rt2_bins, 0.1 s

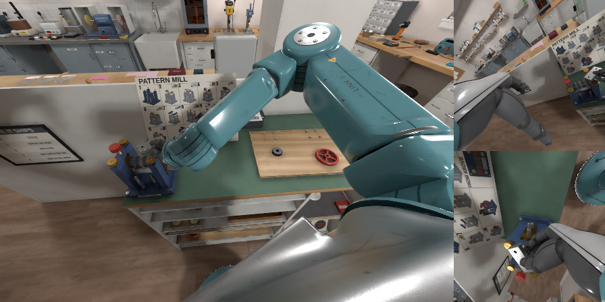R 496 -12 1066, 89 44 -7, -6 -3 -100, 5, tips 16 37 124, 24 58 125, 7 57 125. L 413 230 1322, 0 0 -100, -100 0 0, 96, tips 15 12 123, 21 -106 124, 4 -106 125. Base. Head -30 48. Camera 129 -40 1383, 58 -33 -74, -50 -87 0

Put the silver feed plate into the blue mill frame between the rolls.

0 123 136 129 128 128 113 255 128 128 128 128 128 128 128 128 128 128 128 128 128 128 128 0 128 128 128 128 128 128 128 128 128 128 128 128 128 128
